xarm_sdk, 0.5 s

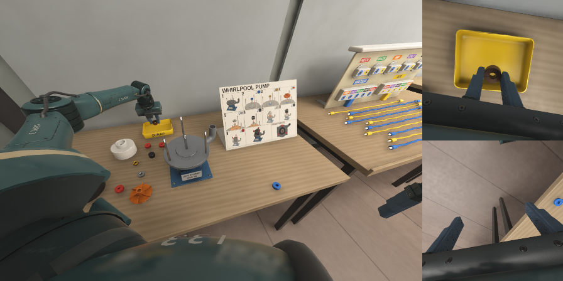R 383 -279 206, 0 0 -100, 0 100 0, 110. L 522 617 81, 24 20 -95, 63 -78 0, 29. Base. Head 29 41. Camera 103 40 506, 66 36 -66, 48 -88 0
right.set_servo_cartesian([382.8, -278.8, 205.6, 180.0, 0.0, 180.0])
right.set_gripper_position(850)
left.set_servo_cartesian([522.1, 616.9, 80.8, -179.7, -18.3, 38.7])
left.set_gripper_position(222)
base.move(0.0, 0.0, 0.0)
head.move(28.6, 41.3)

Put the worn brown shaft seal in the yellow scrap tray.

right.set_servo_cartesian([382.7, -278.9, 205.5, 180.0, 0.0, 180.0])
left.set_servo_cartesian([522.0, 617.4, 51.7, -179.5, -18.2, 38.6])
left.set_gripper_position(121)
base.move(-0.1, -0.1, 0.0)
